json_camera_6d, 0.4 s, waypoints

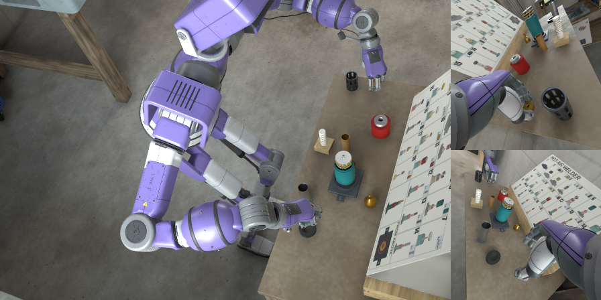R 202 194 1452, 24 52 82, 89 -46 3, 58, tips 15 10 124, 24 84 126, 6 83 125, -10 40 66. L 491 -220 1814, 24 54 81, -15 -80 58, 18, tips 15 -26 124, 24 -59 125, 7 -60 125, -10 -41 58. Base. Camera 1527, -23 -52 -82
{"right": {"position": [0.202, 0.194, 1.452], "rotation": [-0.390, -0.723, 0.571, 0.889, -0.457, 0.028], "gripper": 0.058, "thumb": [0.015, 0.010, 0.124], "index": [0.024, 0.084, 0.126], "middle": [0.006, 0.083, 0.125], "ring": [-0.010, 0.040, 0.066]}, "left": {"position": [0.491, -0.220, 1.814], "rotation": [-0.960, 0.254, 0.114, -0.145, -0.805, 0.576], "gripper": 0.018, "thumb": [0.015, -0.026, 0.124], "index": [0.024, -0.059, 0.125], "middle": [0.007, -0.060, 0.125], "ring": [-0.010, -0.041, 0.058]}, "base": [0.000, 0.000, 0.000]}

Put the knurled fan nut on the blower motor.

{"right": {"position": [0.202, 0.194, 1.452], "rotation": [-0.390, -0.723, 0.571, 0.889, -0.457, 0.028], "gripper": 0.058, "thumb": [0.015, 0.010, 0.124], "index": [0.024, 0.084, 0.126], "middle": [0.006, 0.083, 0.125], "ring": [-0.010, 0.040, 0.065]}, "left": {"position": [0.454, -0.189, 1.736], "rotation": [-0.961, 0.254, 0.113, -0.145, -0.804, 0.577], "gripper": 0.003, "thumb": [0.016, -0.041, 0.120], "index": [0.023, -0.052, 0.123], "middle": [0.006, -0.053, 0.122], "ring": [-0.010, -0.043, 0.056]}, "base": [0.000, 0.000, 0.000]}
